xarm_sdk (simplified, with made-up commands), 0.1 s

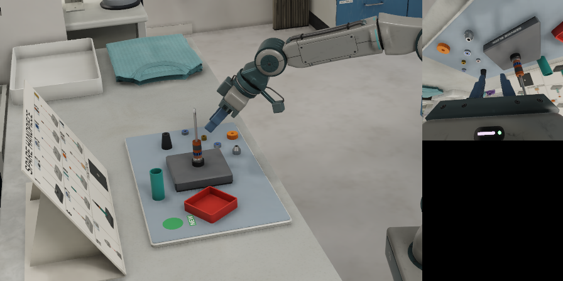R 595 -127 116, 62 -15 -77, 24 97 1, 34. Base. Camera 529 1363 852, 4 -88 -47, -100 -2 -5
arm.set_servo_cartesian([595.5, -126.9, 116.0, 179.6, 39.9, 166.0])
arm.set_gripper_position(261)
base.move(0.0, 0.0, 0.0)

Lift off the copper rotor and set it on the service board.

arm.set_servo_cartesian([593.0, -81.1, 132.9, 179.5, 39.7, 166.0])
